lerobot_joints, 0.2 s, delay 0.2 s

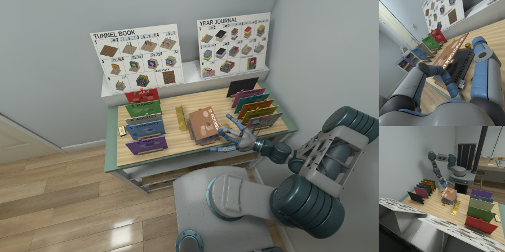R joints 113 -63 68 134 -77 7 58, 344 -65 93, 62 77 -16, 2 -22 -98, 0, tips 0 -8 156, 97 0 156, 0 8 157, -97 0 156. Torso joints 581. Base. Head -10 58. Camera 8 151 739, 52 -9 -85, -17 -99 0
{"j1.pos": 113.5, "j2.pos": -63.1, "j3.pos": 67.6, "j4.pos": 134.0, "j5.pos": -77.4, "j6.pos": 6.9, "j7.pos": 58.1, "grip.pos": 0, "thumb_x.pos": 0.0, "thumb_y.pos": -7.7, "thumb_z.pos": 156.2, "index_x.pos": 97.2, "index_y.pos": 0.0, "index_z.pos": 155.9, "middle_x.pos": 0.0, "middle_y.pos": 7.7, "middle_z.pos": 156.7, "ring_x.pos": -97.1, "ring_y.pos": 0.0, "ring_z.pos": 155.7, "t1.pos": 581.3, "forward.pos": 0.0, "left.pos": 0.0, "turn_left.pos": 0.0, "pan.pos": -9.9, "tilt.pos": 58.1}

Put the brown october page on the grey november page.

{"j1.pos": 113.7, "j2.pos": -63.8, "j3.pos": 69.2, "j4.pos": 133.3, "j5.pos": -75.7, "j6.pos": 4.7, "j7.pos": 54.9, "grip.pos": 0, "thumb_x.pos": 0.0, "thumb_y.pos": -2.8, "thumb_z.pos": 154.0, "index_x.pos": 96.5, "index_y.pos": 0.0, "index_z.pos": 156.6, "middle_x.pos": 0.0, "middle_y.pos": -3.6, "middle_z.pos": 150.3, "ring_x.pos": -97.1, "ring_y.pos": 0.0, "ring_z.pos": 155.7, "t1.pos": 581.3, "forward.pos": 0.0, "left.pos": 0.0, "turn_left.pos": 0.0, "pan.pos": -9.9, "tilt.pos": 58.1}
